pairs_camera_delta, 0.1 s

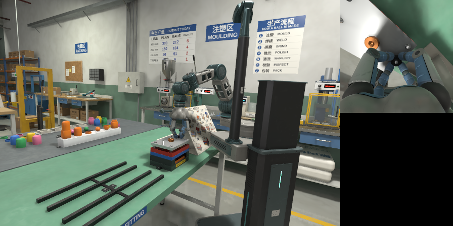R 47 123 1044, -4 99 15, 62 -9 78, 21, tips 0 -20 156, 20 0 156, 0 20 156, -20 0 156. Base. Camera 1207, 5 -99 -15

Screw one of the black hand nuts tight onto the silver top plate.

position x=+0 y=-2 z=+0 rotation rx=-0.2 ry=+3.5 rz=+0.5 grip=-15 thumb thumb_x=+0 thumb_y=+17 thumb_z=-10 index index_x=-26 index_y=+0 index_z=-16 middle middle_x=+0 middle_y=-28 middle_z=-18 ring ring_x=+28 ring_y=+0 ring_z=-18 | base forward=+0 left=+0 turn_left=+0.0
